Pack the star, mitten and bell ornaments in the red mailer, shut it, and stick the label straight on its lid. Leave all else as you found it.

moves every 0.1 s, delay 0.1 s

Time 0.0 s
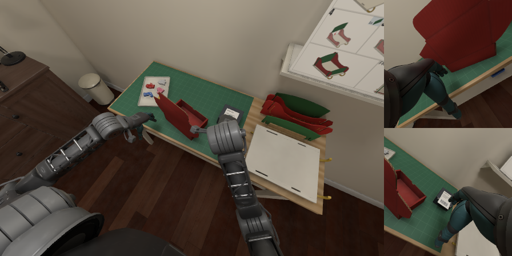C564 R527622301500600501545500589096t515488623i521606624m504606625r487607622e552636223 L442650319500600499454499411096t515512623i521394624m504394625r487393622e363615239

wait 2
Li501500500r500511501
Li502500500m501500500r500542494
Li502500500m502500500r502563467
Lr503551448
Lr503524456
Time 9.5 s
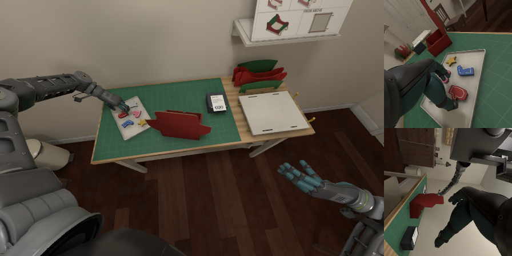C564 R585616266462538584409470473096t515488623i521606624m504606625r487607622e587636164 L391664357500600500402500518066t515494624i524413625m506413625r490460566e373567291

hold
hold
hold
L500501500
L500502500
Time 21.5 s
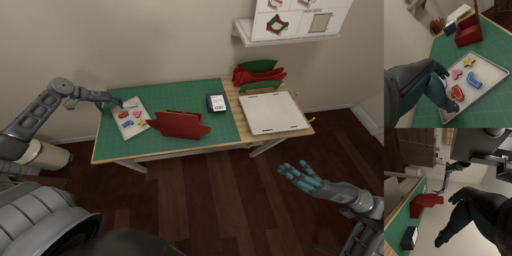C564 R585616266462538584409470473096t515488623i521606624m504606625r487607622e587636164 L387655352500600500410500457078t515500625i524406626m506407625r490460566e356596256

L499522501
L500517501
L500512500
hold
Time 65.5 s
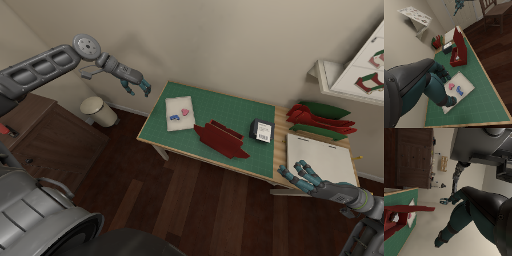C564 R585616266462538584409470473096t515488623i523605624m506606625r488549601e587636164 L439617347500600500400500504048t515485624i524421625m506421625r490460566e363565279

hold
Rr500499493
Rt500503501i501496501m500496500r500500496 L500501499t500504500i500497500m500497500
R499501501t500512501i501485501m500488500 L504507493501499500500t500516500i500485500m500485500
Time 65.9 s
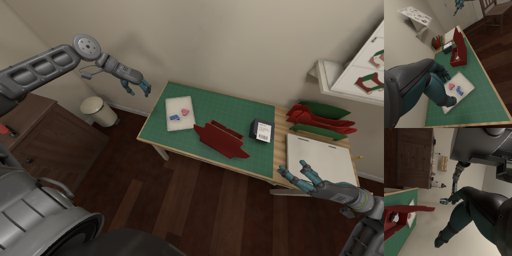C564 R585616266462538584409470473096t515488623i523605624m506606625r490539568e587636164 L439617347500600500400500504048t515485624i524421625m506421625r490460566e363565279

R497503503501499500500m500488500 L510516485503498500500t500522500i500477500m500473500
R495505503502499501500t500513500i500489500m500488500 L516527475505496499500t500520499i500480499
R494506504502499501500t500511500i500489500m500488500 L520534469507495499500t500514498
R494507505502498501500t500513500i500488500m500488500 L523537465508495499500i500495499
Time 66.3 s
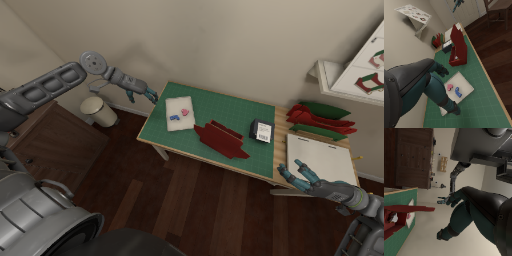C564 R583617268461536585409469471073t515502624i524589625m506592625r490540567e586636165 L444625340500600505400500500095t515507624i524398625m506395625r490460566e360575275

R494507506502498501500t500514500i500489500m500488500 L524537465508494499500e494532475
R493508507502498501500t500511500i500488500m500488500 L524537465508495498500
R491509507502498501500t500510500i500488500m500488500 L525537465509496498500
R490509508503498502500t500509500i500494500m500489500 L529536466509498499500
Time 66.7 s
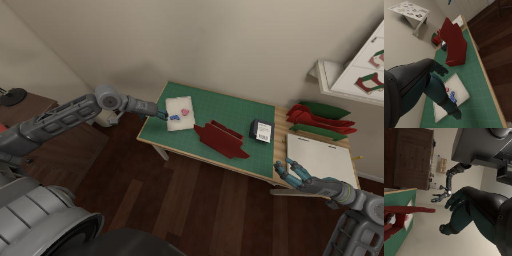C564 R580620270458533584411469467042t515517624i524574626m506576625r490540567e584638167 L454641325501598517400503492096t515512623i524394624m506394625r490460566e358591265

R490510509503498502500t500508500i500496500m500495500 L533533468509501499500
R490510510503498501500t500503500m500497500 L534529471509504498500e508517505
R491509508503498501500t500499500r500500499 L536525474508506498500e515542497
R491510507503497502500t500505499i499496499m500496499r500500498 L541523475508509498500e522554494
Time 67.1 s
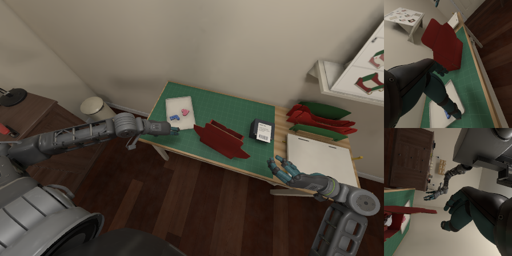C564 R575624274454528584413469463028t515525624i524568626m506568625r490540567e582640170 L468655312503595530400505494096t515512623i524394624m506394625r490460566e359595264

R491510508503497502500t500502500i500499500m500499500r500500499 L545522476508511499500
R490510510503498502500 L548520478509514499500
R490510509503498501500r500500501 L550518480509516499500
R490510508503498501500i500501500 L550517480509516499500
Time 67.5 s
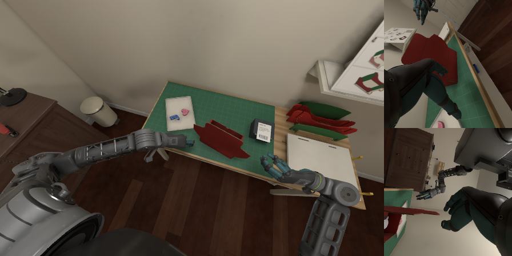C564 R571628278450523584415468459025t515527624i524567626m506567625r490540565e579642173 L488663303512591541401507513096t515512623i524394624m506394625r490460566e371617263

R491509507503498501500 L550516480509516499500
R492508506502498501500 L550516480509517499500
R493507506502498501500 L550516481509517498500e539524504
R494506506502498501500 L549515482509516498500
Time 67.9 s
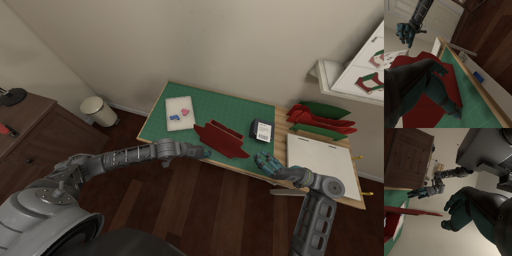C564 R567632280447519583417468454025t515526624i524567626m506567625r490540566e576643176 L510670296524584548407505537096t515512623i524394624m506394625r490460566e387631265

R495506505502499501500 L547515482508515499500
R496505504501499501500 L541513485507514499500
R496504503501499501500 L532510488506511499500
R497502502 L520507492504507499500
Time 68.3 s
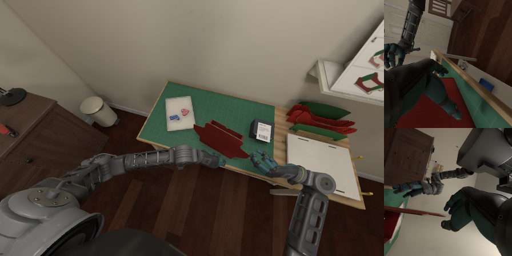C564 R565634282445516582418468452025t515526624i524567626m506567625r490540566e574644179 L529676289536578551417501556096t515512623i524394624m506394625r490460566e403639268

L509503496
hold
hold
hold
R490503507 L503504507
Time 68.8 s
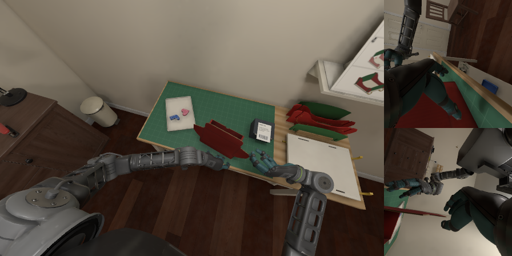C564 R565634283445515582419468452025t515526624i524567626m506567625r490540566e574644179 L533677287539576552420500560096t515512623i524394624m506394625r490460566e408640269

R480504515 L506507513
R474504520500499500500 L508507516
R474503519498499501500 L508507516
R477502516494500504500 L508508515500499500500
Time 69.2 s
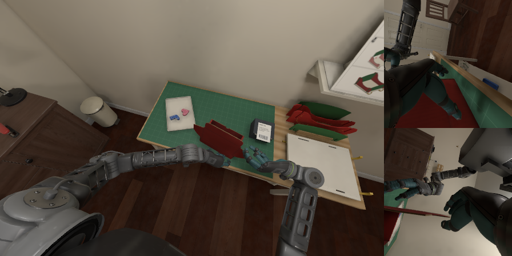C564 R558636288445515582419468451025t515526624i524567626m506567625r490540566e571645182 L535679292539576552420500560096t515512623i524394624m506394625r490460566e410639271

R481500512489500507500 L507508514
R489498507480500513500e499500503 L505505508
R497497503472500518500e503499500
R502498502468500520500
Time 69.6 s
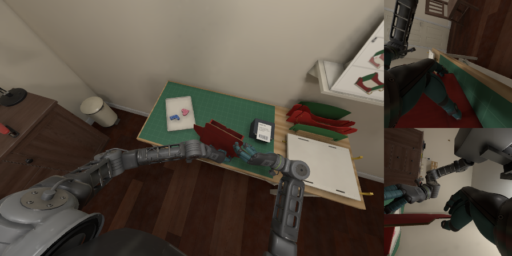C564 R549636293442523579424451458025t515526624i524567626m506567625r490540566e569646186 L538682297538576552419500559096t515512623i524394624m506394625r490460566e414639273

R503498504468500521500
R505498508468500521500
R507500511468500521500
R507502511468500520500t503501500
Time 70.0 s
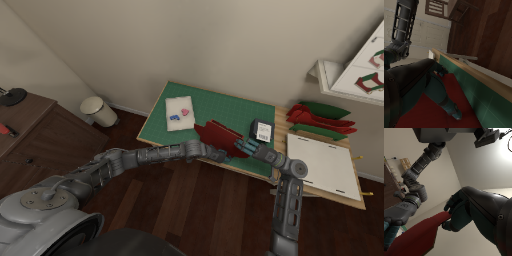C564 R550636294433538563444418490027t512525625i524567626m506568626r490540566e570645187 L538682297538576552419500559096t515512623i524394624m506394625r490460566e414639273

R507504510468501520500t505502500e507496502
R506507510468501521500t507502500e507497500
R505510509467501521500t510502500m499497499 L500500500
R505512507467500520500t511501500m499496499
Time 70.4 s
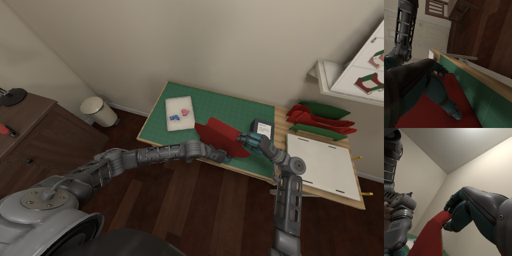C564 R553637299420541544470410531028t509526624i524567626m507570626r490540566e573644189 L538682297538576552419500559096t515512623i524394624m507394625r490460566e414639273

R503513506467500520500t511501500m499494498
R503514505466501521500t509500500m499493498
R502515504466501521500m499492498 Lm499500501
R501515502467500520500t506500500m498492498e510496491
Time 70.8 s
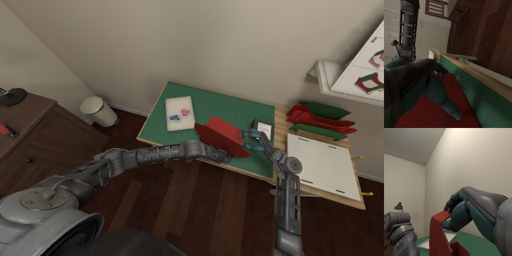C564 R555640301409532526495429571027t516527624i524567626m507571626r490540566e575643189 L538682297538576552419500559096t515512623i524394624m507393625r490460566e414639273

R500515500468500520500t500502500i500498500m499497499
R500515499469501519500t498506499i499496499m499498499r500500497
R499514498472501516500t498504499
R499510498483500509500t500501500i500499500r500500497
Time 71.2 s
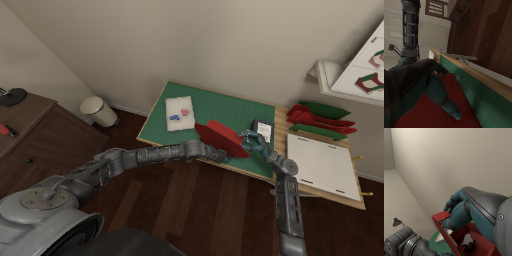C564 R555645301402513515510470595022t516530624i524566625m507570626r490540566e579641186 L538682297538576552419500559096t515512623i524394624m507394626r490460566e413639273

R499505498496500502500t500498500m499498499r500500497
R499497499513500491500t500496500i500501500m499499499r500501498
R499491499527500482500t500496501i500501500 Lm499500499
R499487499534500477500r500501501e492503507
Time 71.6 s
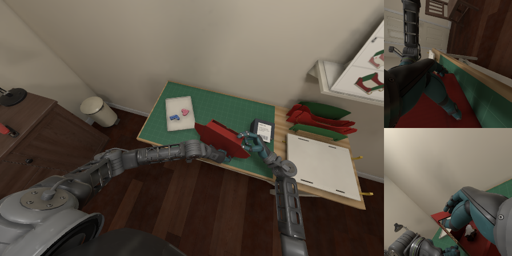C564 R555646301401510514511477597022t515530623i523565625m506570625r490540561e579641185 L538682297538576552419500559096t515512623i524394624m506394626r490460566e414639273

R498486498537500475500t500497501i500503500m500497500r500500505e493502507
R497485495538500475500i500502500e492503506
R495487494538500475500t500499500m500496500r500499503e491504505
R495491494538500476500m500497500e492503505
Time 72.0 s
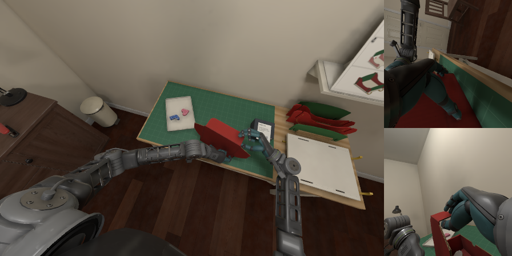C564 R555641301409533526495430571026t515527624i523567625m506569625r490541565e576643188 L538682297538576552419500559096t515512623i524394624m506394625r490460566e414639273

R496495495537500476500
R498498496535500477500m500501500
R498501497531499480500m500501500
R499501499519499488500
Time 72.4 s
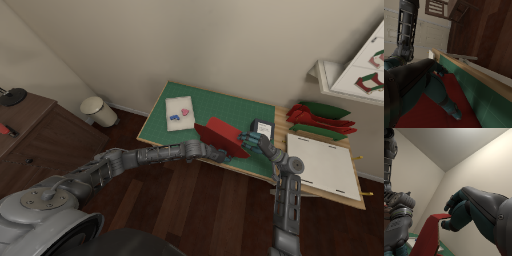C564 R553639299423542548466410526025t515526624i523567625m506566625r490540566e572644190 L538682297538576552419500559096t515512623i524394624m506393625r490460566e414639273

Lm501500500
hold
hold
hold
hold
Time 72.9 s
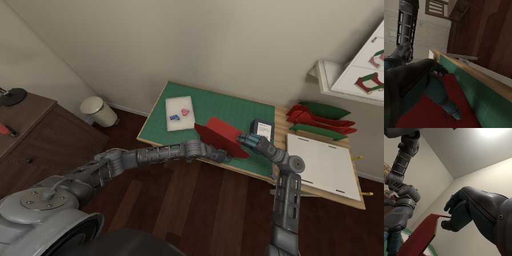C564 R553639299427542554456411510026t515526624i523567625m506567625r490540566e572644191 L538682297538576552419500559096t515512623i524394624m507393625r490460566e414639273

L500500499
hold
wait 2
Le500497505
Le498488518
